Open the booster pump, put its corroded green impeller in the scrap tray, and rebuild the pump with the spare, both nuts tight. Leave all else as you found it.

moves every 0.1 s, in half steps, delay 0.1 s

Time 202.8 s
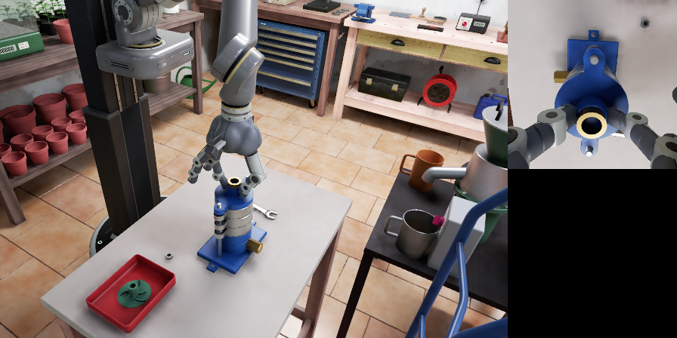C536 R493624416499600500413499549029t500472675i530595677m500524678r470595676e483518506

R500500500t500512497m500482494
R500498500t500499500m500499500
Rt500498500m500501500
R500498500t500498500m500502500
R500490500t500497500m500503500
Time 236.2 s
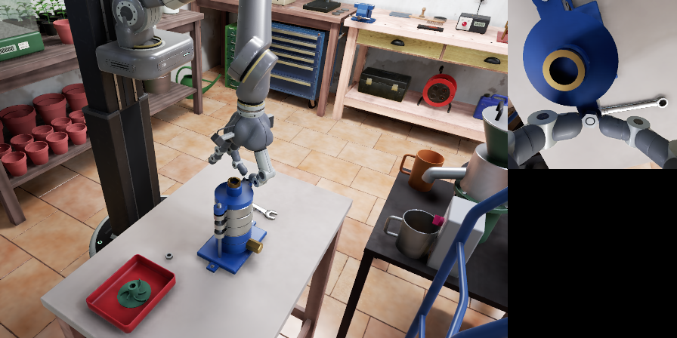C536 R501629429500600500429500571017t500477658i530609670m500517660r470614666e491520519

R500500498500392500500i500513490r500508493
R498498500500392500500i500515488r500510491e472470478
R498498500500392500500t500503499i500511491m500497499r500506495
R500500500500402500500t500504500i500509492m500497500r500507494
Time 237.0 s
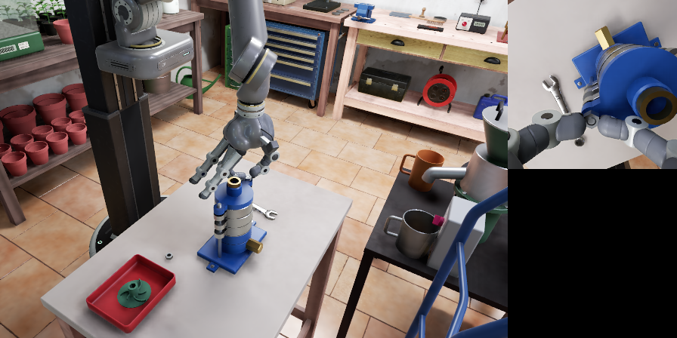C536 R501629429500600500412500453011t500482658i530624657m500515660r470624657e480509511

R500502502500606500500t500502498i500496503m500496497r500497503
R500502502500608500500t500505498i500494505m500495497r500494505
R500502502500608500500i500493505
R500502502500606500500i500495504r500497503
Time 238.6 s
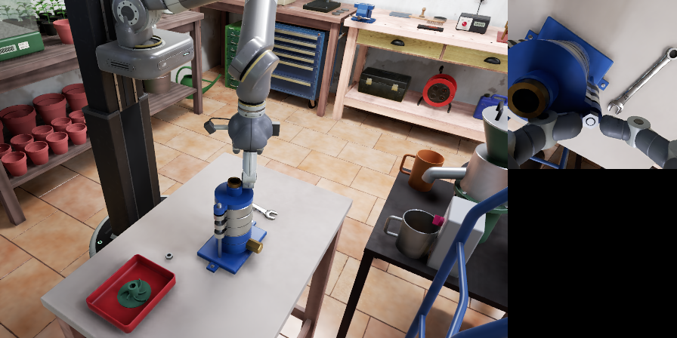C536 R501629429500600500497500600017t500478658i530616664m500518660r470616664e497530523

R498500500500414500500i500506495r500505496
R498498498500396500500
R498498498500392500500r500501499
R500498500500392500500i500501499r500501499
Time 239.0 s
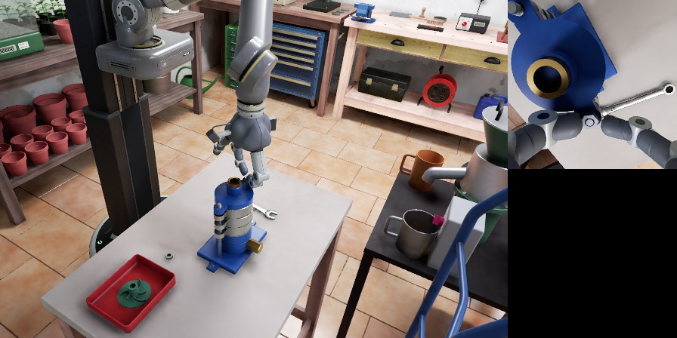C536 R501629429500600500445500584018t500478658i530623658m500519660r470623658e493523521

R500500500500392500500
R500500498500394500500r500502498
R500498498500394500500i500501500
R500498498500392500500t500503499i500499501m500497499r500501499
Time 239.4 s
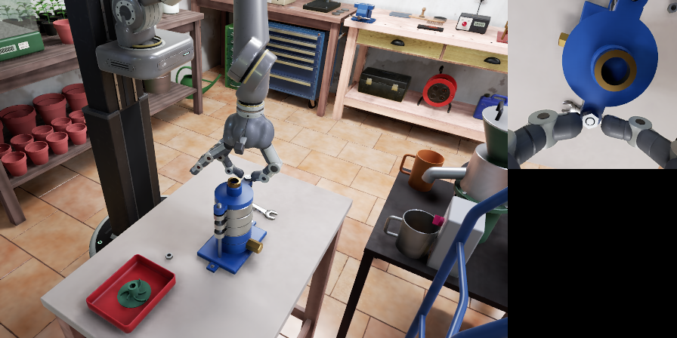C536 R501629429500600500401500516018t500478658i530624657m500519660r470623659e486514515

R500500500500400500500t500504500i500501500m500497500r500502498
R500500500500440500500t500505500m500495500
R500500500500490500500t500504500m500496501e504504502
R500500502500546500500t500499500m500496501e522518514
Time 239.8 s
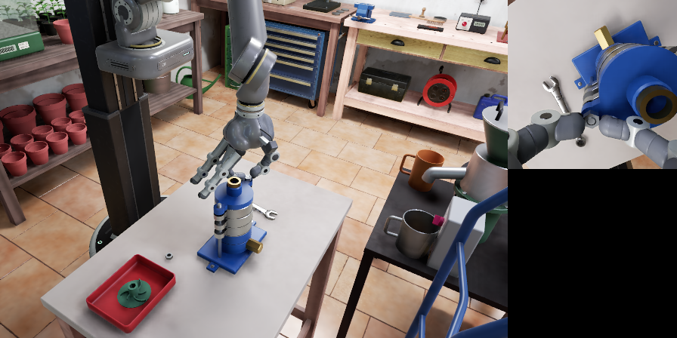C536 R501629429500600500413500451012t500481658i530625657m500516660r470622660e479508511

R500502502500588500500t500501499i500499501m500497499
R500502502500606500500t500502498i500496503m500495497r500501499
R500502502500610500500t500504498i500495504m500495497r500499500
R500502502500610500500i500495505r500499501
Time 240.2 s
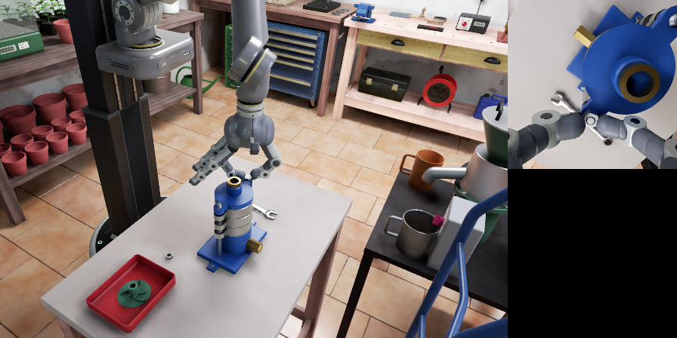C536 R501628429500600500400500502010t500481658i530624657m500514660r470621660e485513515

R500502502500608500500t500505498i500494505
R500502502500606500500i500494505m500494497r500501499
R500502502500606500500
R500502500500606500500t500506497i500496503m500493496r500498501
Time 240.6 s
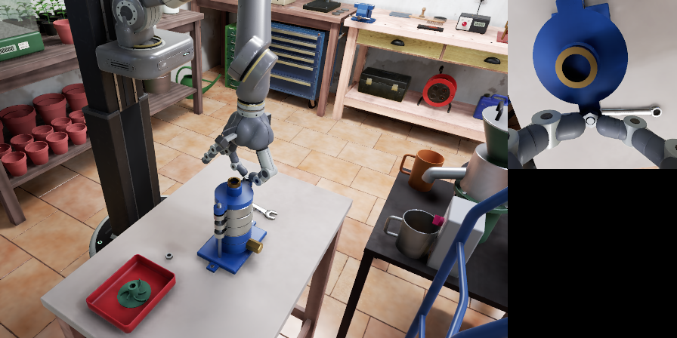C536 R501629429500600500433500574010t500481658i530617663m500514660r470619662e492521520

R500502500502600500500t500505498m500494497
R500502500500564500500t500501499i500500499m500498499r500500501
R500502500500516500500t500499500i500502498m500501500r500502499
R498502502500458500500t500497500m500502500
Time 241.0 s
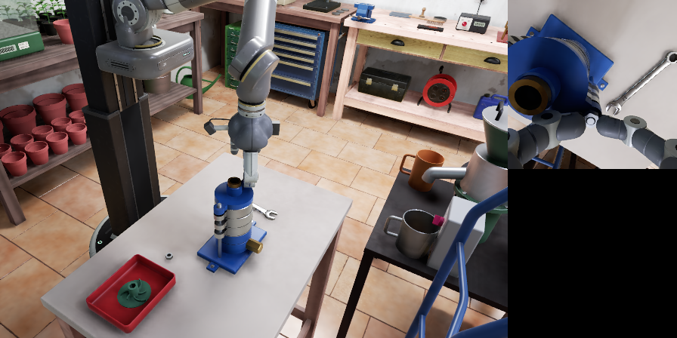C536 R501629429500600500495500600010t500481658i530613666m500514660r470617663e497529523

R498502500500414500500t500496500i500502499m500504500
R498500500500396500500
R500498500500392500500
R500498500500392500500
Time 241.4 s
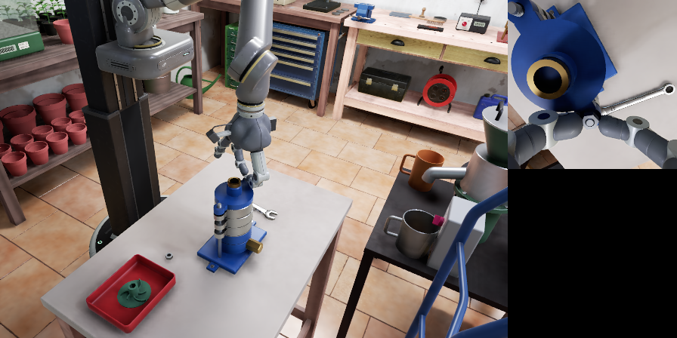C536 R501629429500600500445500584016t500478658i530616664m500517660r470619662e493523521

R500500498500392500500t500501500i500503498m500502500r500501499
R498500498500392500500i500505496r500503497
R500498498500392500500t500502500i500508494m500499500r500505495
R500498498500392500500t500503499i500504497m500496499r500505496
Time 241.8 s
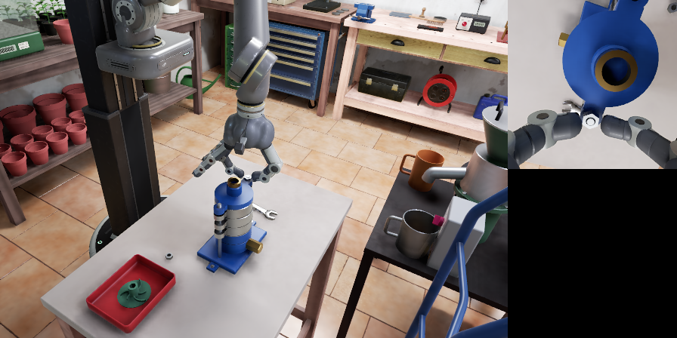C536 R501629429500600500401500516018t500478658i530619662m500519660r470619662e486514515

R500500498500402500500t500504500i500504496m500497500r500506495
R500500500500442500500t500505500m500496501
R500500502500490500500t500501500i500502498m500496501
R500500502500546500500t500498500m500495500
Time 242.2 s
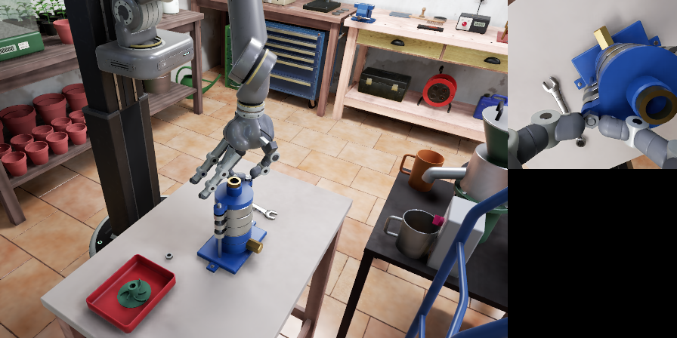C536 R501629429500600500413500451012t500481658i530624658m500516660r470624658e480509511

R500502502502588500500t500502498i500498502m500495497r500499500e534530522
R500502502500604500500i500495505m500497497r500498502
R502502502500606500500t500505498i500493506m500496497r500497502
R502502502500608500500r500499501
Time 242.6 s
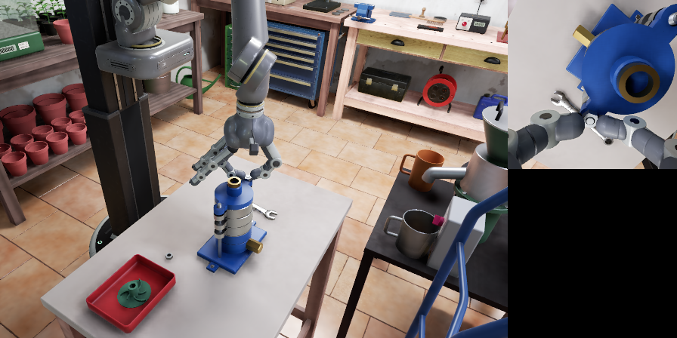C536 R500629429500600500400500503011t500480658i530623658m500514660r470621660e485513515

R500502502500608500500i500497502m500495498r500499501
R500502502500606500500t500505498i500496503m500494497
R500502502500606500500t500506498i500495503m500493497r500499500
R500502500500606500500i500494504m500492496r500498501
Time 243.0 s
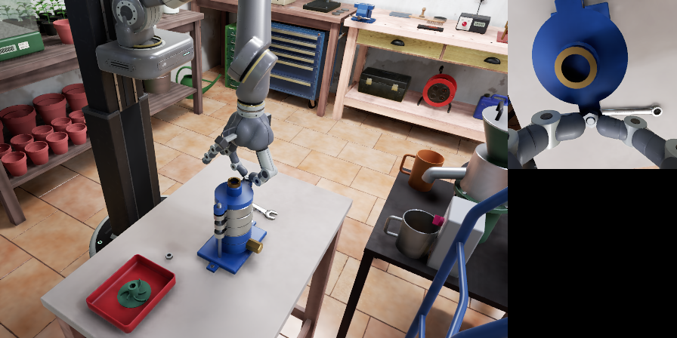C536 R501629429500600500434500575010t500481658i530617663m500514660r470619662e492521520

R500502500500598500500t500505498i500497502m500494497r500499501
R500502502500562500500t500501499i500502499m500498499r500501500
R498502502500516500500t500499500i500504497m500501500
R498502500502458500500t500497500m500502500r500501500
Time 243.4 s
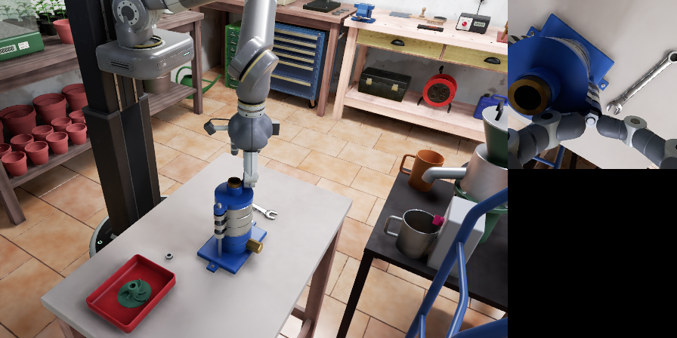C536 R501629429500600499495501600010t500481658i530613666m500514660r470618663e497529524

R498502500502414502500t500496500m500504500
R498500500500394500500t500497500
R500498500500390500500
R498498498500392500500
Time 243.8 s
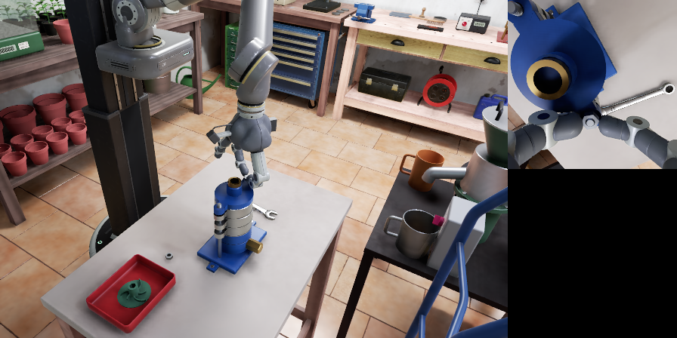C536 R501629429500600500445500584016t500478658i530616663m500517659r470618663e493523521

R500500498500392500500t500501500i500502499m500501500r500502499
R500500498500394500500i500505496r500504497
R500498500500394500500t500502500i500508494r500505495
R500498500500392500500t500503499i500504497m500497499r500502498
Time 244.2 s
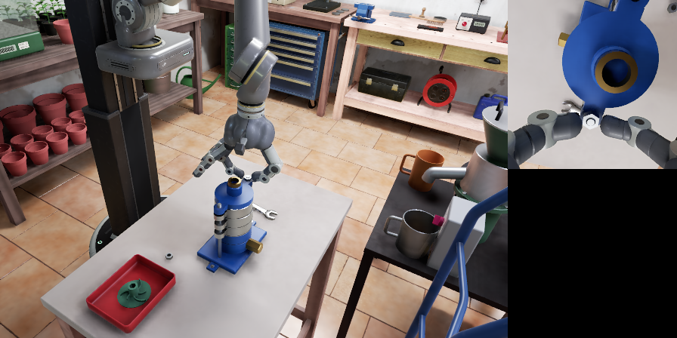C536 R501629429500600500401500516017t500478658i530618662m500518660r470621661e486514515

R500500498500400500500t500504500i500504497m500497501r500502498e472476478
R500500498500440498500t500505500m500496501
R500500500500490500500m500496501
R498500502500546500500t500499500m500499499
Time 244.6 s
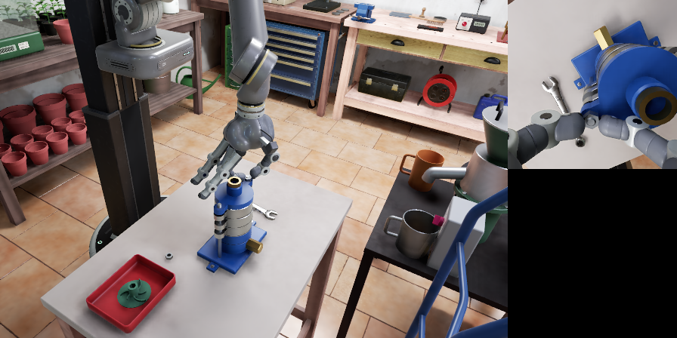C536 R501629429500600500413500451012t500481658i530625657m500516660r470621660e480509511

R498500502500588500500t500502498i500498502m500495497r500501499
R500502502500606500500i500497503r500499500
R500502500500608500500t500504498i500496503m500495498r500499501
R500502500500606500500i500496503m500495498
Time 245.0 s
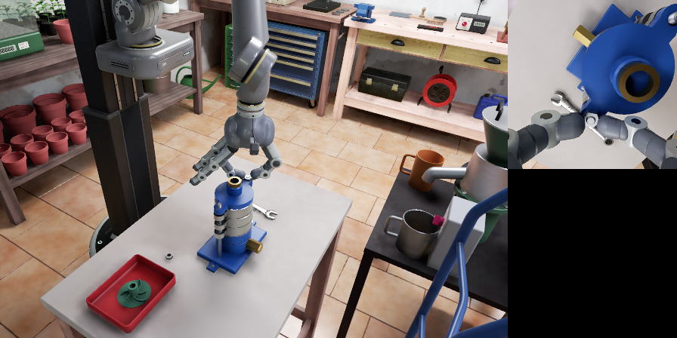C536 R501629429500600500400500503011t500481658i530624658m500515659r470620661e485513515

R500502500500606500500t500505498i500497503m500494498r500501499
R500502500500606500500i500493505m500493497r500499500
R500502500500606500500t500506497i500493505r500498501
R500502500500606500500i500495504m500492497r500496503
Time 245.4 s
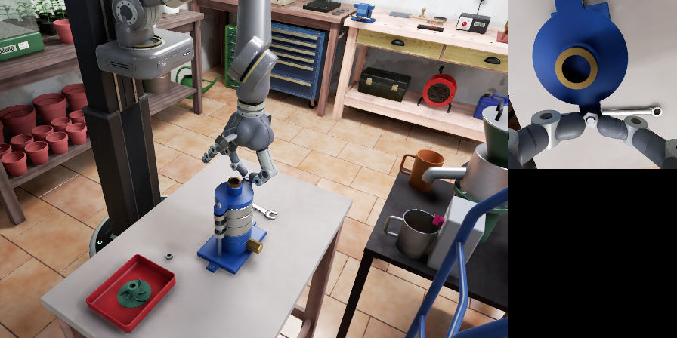C536 R501629429500600500434500575011t500481658i530619662m500515660r470618662e492521520

R500502500500598500500t500505497i500497502m500493497r500496503e526548518
R500502502500562500500t500502499i500501499m500498499r500499501
R500502502500524500500t500499500i500502498m500501500r500502498
Rt500497500m500502500
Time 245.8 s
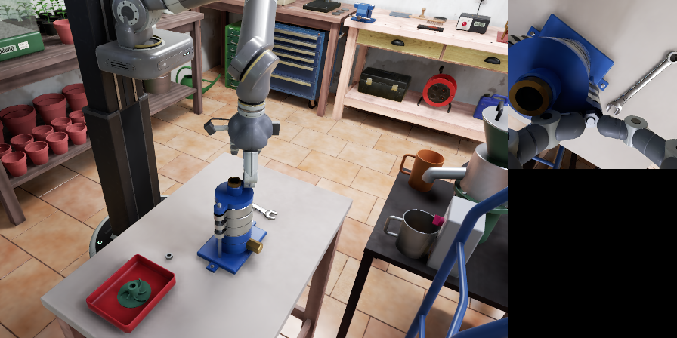C536 R501629429500600500495500600011t500481658i530613666m500515660r470615665e497530524

Rt500496500m500504500
Rt500496500m500504500
Ri500501500
R500498500t500499500i500503498m500502500r500502499
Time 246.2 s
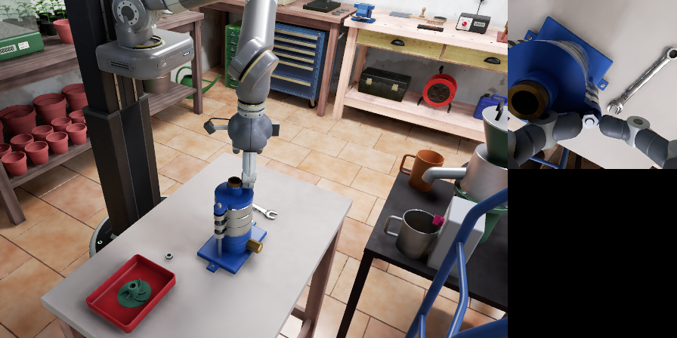C536 R501629429500600500497500600017t500477658i530616664m500518660r470617663e497530524

R500488500t500501500i500505496r500504497
R500472500t500498500i500505496m500504500r500504497
R496448498t500497500i500505496m500505500r500504497
R494426496i500504497m500504500r500503497
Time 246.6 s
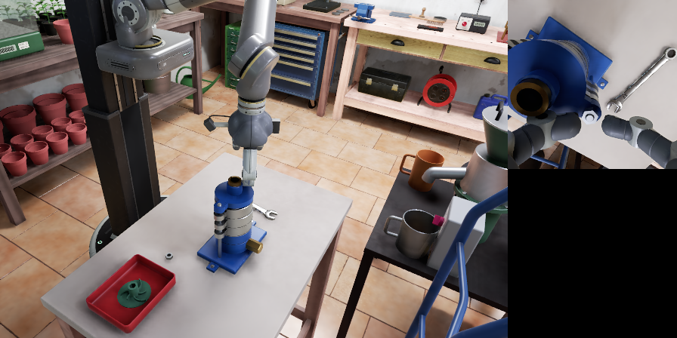C536 R501626429500600500497500600020t500477658i530620661m500520660r470621660e497528524

R488414492i500502498r500502498
R480416488
R468432484r500505496
R460452478i500504496r500505496
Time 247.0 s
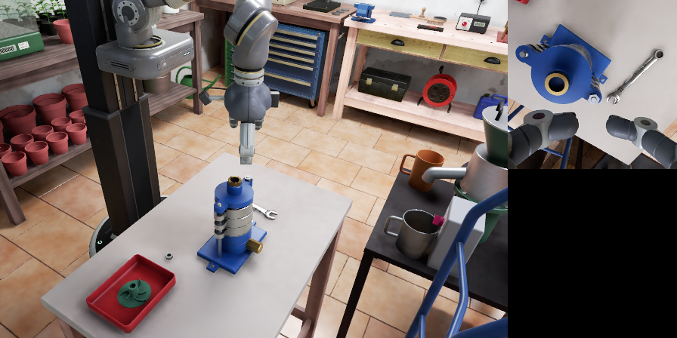C536 R498609428500600499497501600027t500474658i530622659m500524660r470620661e493519525

R452478472502492500500i500505496
R444502468502482500500
R438528464500474500500
R434548464500468500500i500501499
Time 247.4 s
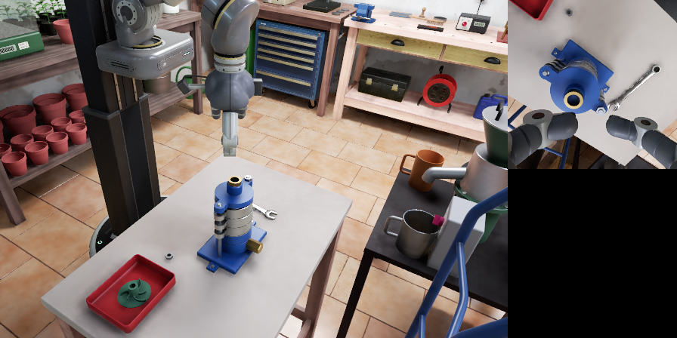C536 R488603422500600500490500599027t500473658i530624658m500524660r470625657e488514519

R436562466500466500500
R440570466498466500500
R444576468498466500500
R450580472498466500500
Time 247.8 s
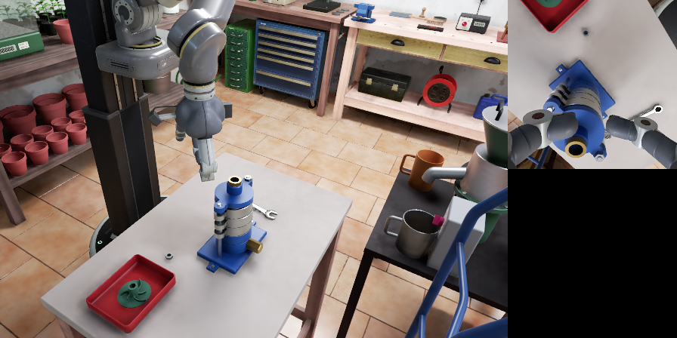C536 R474616414500600500465500594028t500473658i530625657m500524660r470625657e483516508

R454584474498466500500
R456586476500466500500
R460586478500466500500
R462588480498466500500
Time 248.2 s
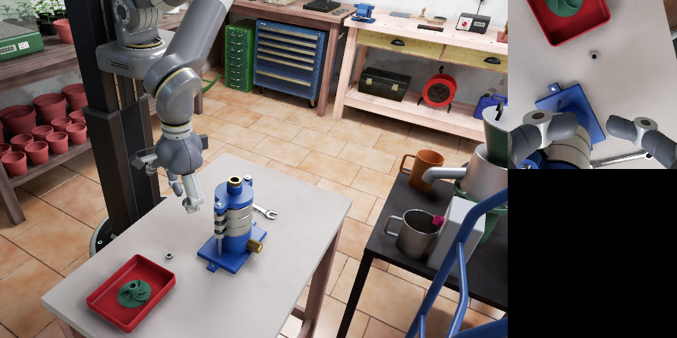C536 R464634408500600501441500581028t500473658i530625657m500524660r470625657e479523496

R470590484498464500500
R474592486498466500500
R480588490498470500500
R488576492498472500500
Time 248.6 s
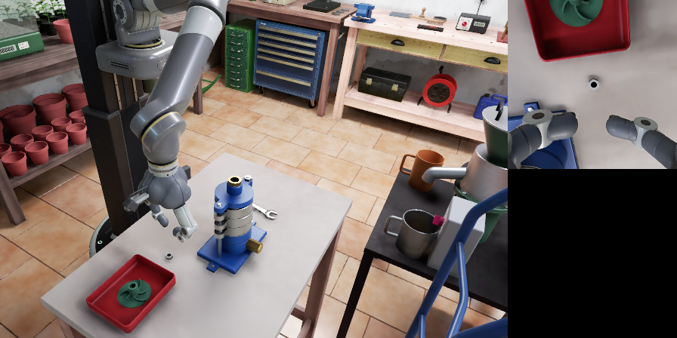C536 R456654405500600501422499562028t500473658i530625657m500524660r470625657e474533486

R494554496498480500500
R498532498498488500500
R498514500
hold
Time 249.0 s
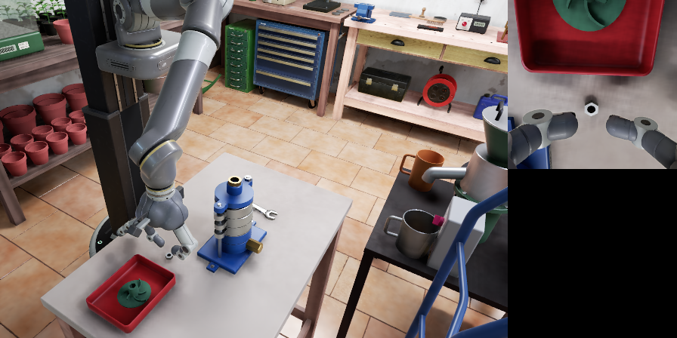C536 R454667403500600500413500549028t500473658i530625657m500524660r470625657e472540481

hold
hold
R500506500
R500512500e502514496
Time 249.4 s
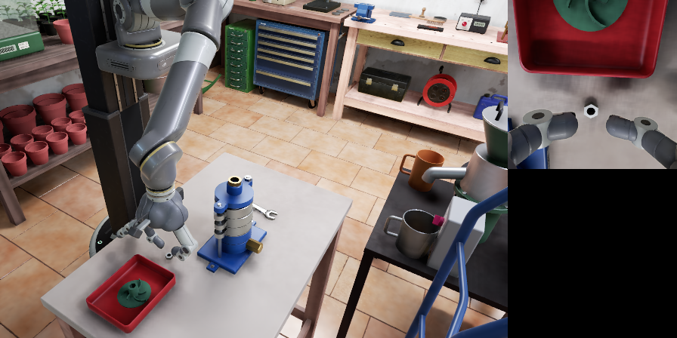C536 R454668403500600500413500549028t500473658i530625657m500524660r470625657e472540481

R500520500e504518498
R500522500
R500518500
R500510500t500504500m500496500
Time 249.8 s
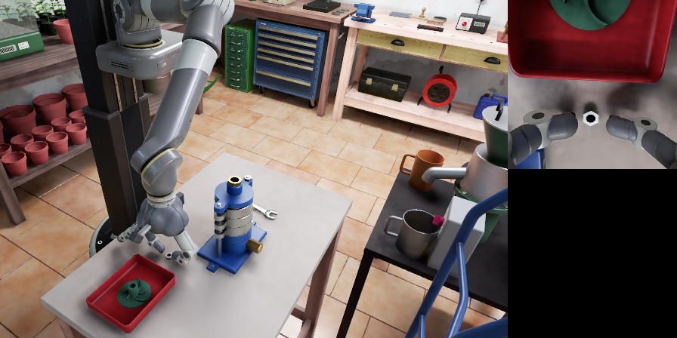C536 R454672403500600500413500549028t500473658i530625657m500524660r470625657e473543480

R500506502t500505500m500495500
Rt500505500m500495500
R500500500t500504500m500495500
Rt500503500m500495500
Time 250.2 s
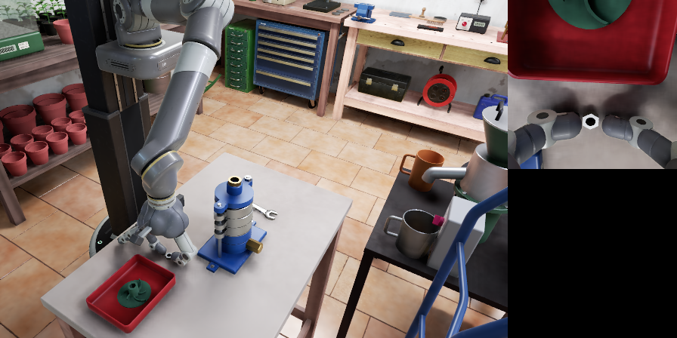C536 R454673403500600500413500549019t500478658i530625657m500519660r470625657e473544480

Rt500503500m500495500
Rt500504500m500495500
Rt500504500m500495500
Rt500500499i500498501m500497499r500499501
Rt500501498i500495504m500496497r500496503
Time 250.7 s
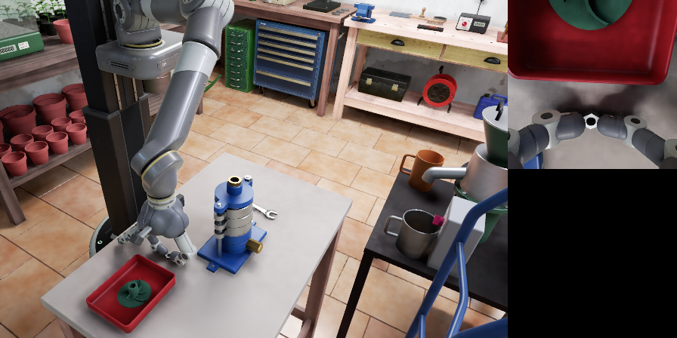C536 R454673403500600500413500549011t500481659i530625657m500515661r470625657e473544480

Ri500493506r500494505
R500500500t500504498i500494505m500494497r500493505
R500492500i500493506m500495498r500492506
R500482500i500493505r500492506
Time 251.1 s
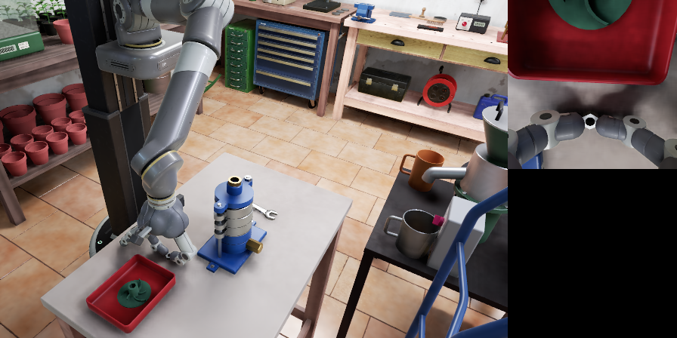C536 R454673403500600500413500549010t500481658i530618662m500513659r470618662e473544480

R500470500500494500500i500493505m500495498
R502454500500484500500t500504498r500493505
R504432500500476500500t500505498i500493504m500493497r500492505
R506412500502470500500i500493504r500492505
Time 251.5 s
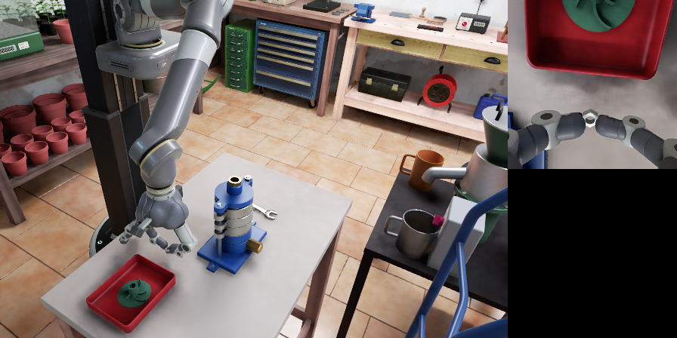C536 R455665403500600500409500542009t500481658i530611668m500513660r470610668e472539481

R508400500502466500500t500506497i500492505m500491496r500493504
R510400500500464500500i500492505r500493504
R518400498500464500500i500492504r500494503
R524400498502464500500m500491495r500494503
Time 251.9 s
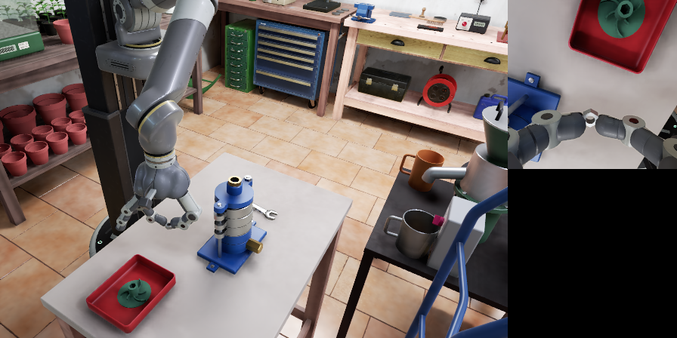C536 R457643403500600499401500517009t500481658i530602673m500513660r470601673e470524486

R532404498502464500500
R540408498502464502500i500497501r500496502
R550416498502464502500
R558426498500466500500
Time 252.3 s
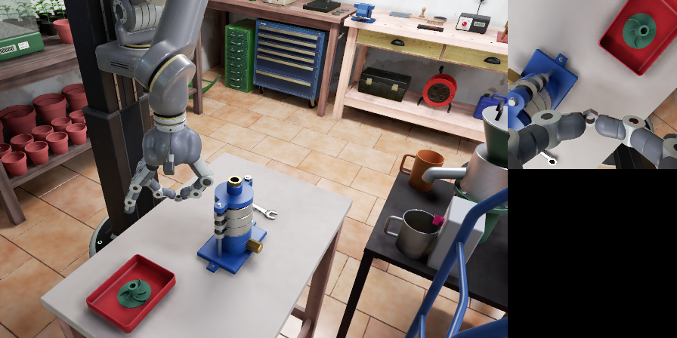C536 R464622403500600500401500489009t500481658i530596675m500513660r470596676e467512492

R562448500500470500500
R562472500502474500500
R560500498502476500500
R552524498500478500500
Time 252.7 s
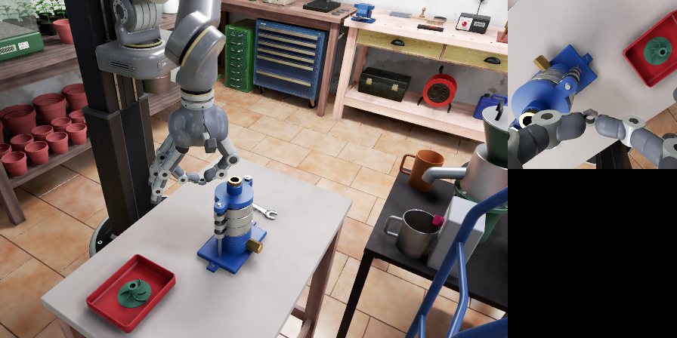C536 R478612403500600500406500467009t500481658i530595676m500513660r470595676e468509495

R538544498500478498500
R524552500500480498500
R510544498500486500500
R502530500
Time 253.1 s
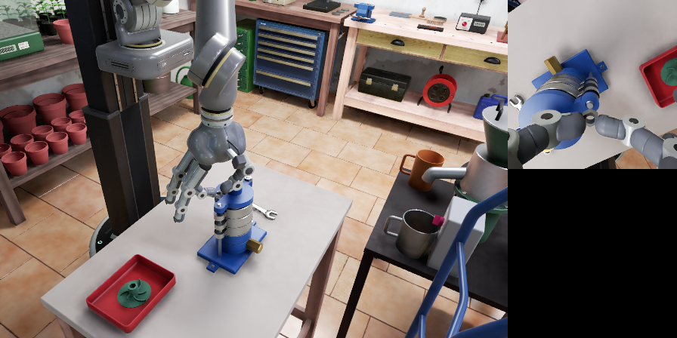C536 R485622402500600500412500453009t500481658i530595676m500513660r470595676e470514492

R500514502
R500504502
hold
hold
R500504500t500509495i500501500m500486492r500501499
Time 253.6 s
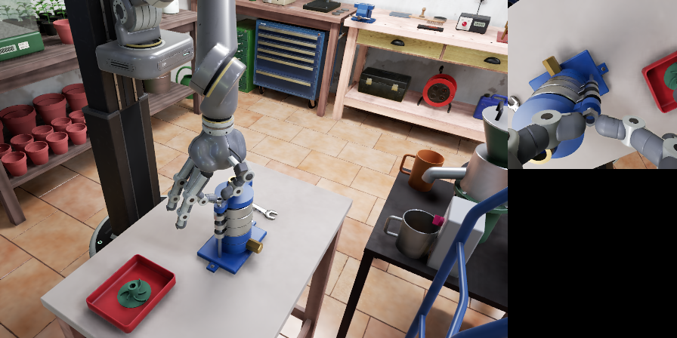C536 R485625402500600500413500452009t500481658i530595676m500513660r470595676e470516492

R500508500t500511494m500483490
R500510500
R500510500t500512494i500499500m500482490r500499500
R498510500
